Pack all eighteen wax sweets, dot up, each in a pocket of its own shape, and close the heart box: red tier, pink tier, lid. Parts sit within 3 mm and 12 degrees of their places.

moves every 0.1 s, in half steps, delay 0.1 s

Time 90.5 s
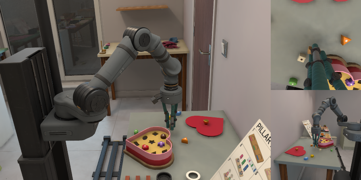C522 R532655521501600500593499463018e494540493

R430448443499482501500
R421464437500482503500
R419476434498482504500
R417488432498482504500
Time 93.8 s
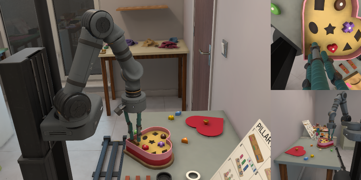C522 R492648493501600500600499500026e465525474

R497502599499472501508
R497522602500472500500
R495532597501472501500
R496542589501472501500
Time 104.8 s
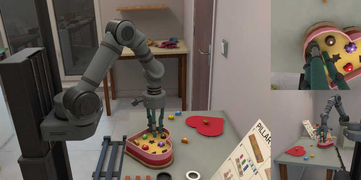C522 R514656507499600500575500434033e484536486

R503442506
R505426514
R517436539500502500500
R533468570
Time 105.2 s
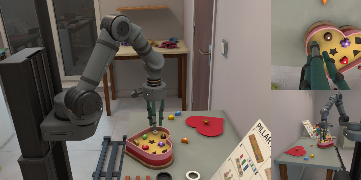C522 R515643510500600500575500434033e480531484

R542500589
R546514596500502500500
R545518595
R542522592501502499500
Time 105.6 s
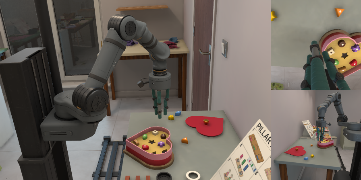C522 R524643529499600500574500433033e490537498

R542530592501504499500
R542536589
R540544583500502497500e536556568
R536552576e533560565
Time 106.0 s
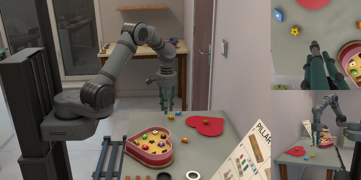C522 R533649549499600499573500431033e500548514

R528554559501502499500e529552552
R519550535e520540530
R509536516e509528513
R504516504
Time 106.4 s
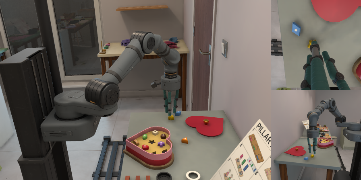C522 R538661560499600499572500431033e505557523

R500504500
hold
R500500500
R501508499
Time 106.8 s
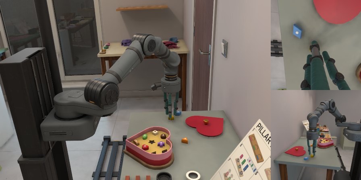C522 R539662560500600500572500431033e505558523

R501520499
R501524499
R501516501
R500510500500500500486
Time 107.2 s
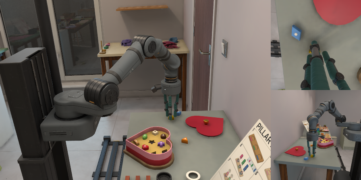C522 R539665560500600500572500431033e506560524

hold
R500500500500498500500
hold
R499486499
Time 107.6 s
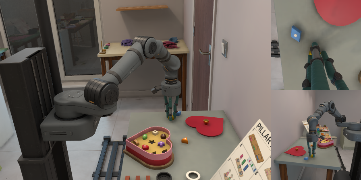C522 R539666560500600500573500431024e506560524

R496464493
R488450473500496500500
R476446443500494500500
R464450418500494500500
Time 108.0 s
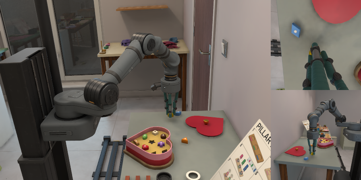C522 R538660557500600500574500432023e504555520

R459460407500492500500
R458470402499492501500
R458476402497494503500
R458482402497494503500
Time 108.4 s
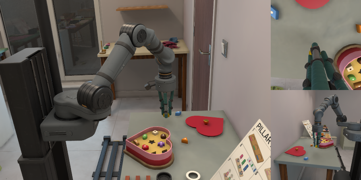C522 R529651538501600501577499436023e495542504

R456486401499492501500
R455488400500492503500
R457492398500494503500
R458496400499494501500
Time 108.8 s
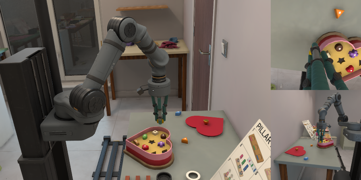C522 R520647516501600501581500441023e485534488

R459502404499492501500
R463508417499494501500
R472516438499496501500e478500468
R484516466
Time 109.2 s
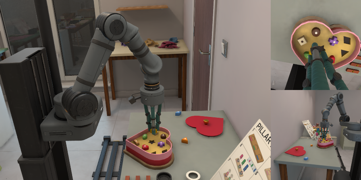C522 R511647495501600501584500445023e477529475

R496508487
R501502499
hold
hold
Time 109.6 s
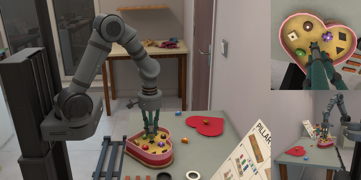C522 R509650491500600500584500446023e476530473

R500510500500496500500
R500522500500492500500
R500524500500494500500
R500522500
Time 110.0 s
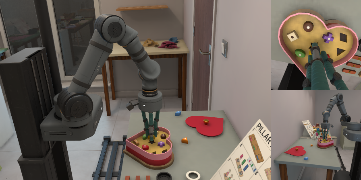C522 R509653491500600500586500449023e478532475

R500520500
R500518500
R500510500
hold
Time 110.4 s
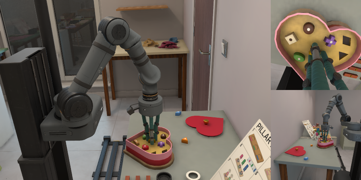C522 R509656491500600500586500449023e480534476

hold
R500500500500500500510
R500500500500500500508
hold
